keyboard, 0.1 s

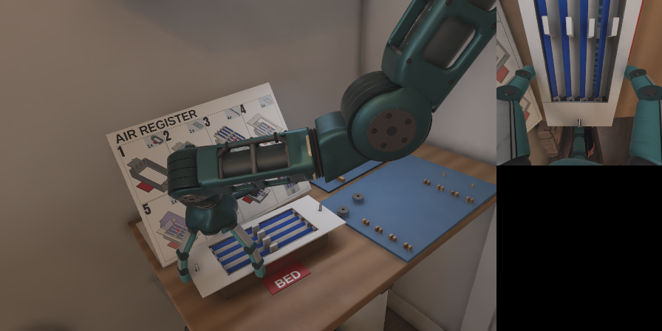R -108 473 492, 1 100 1, -1 1 -100, 142, tips 0 -80 153, 71 41 152, -66 38 153. Base. Camera 525, -6 49 87, 99 12 0

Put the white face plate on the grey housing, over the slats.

> z5 thumb 0 -3 -1 index 2 1 -1 middle -3 1 -1
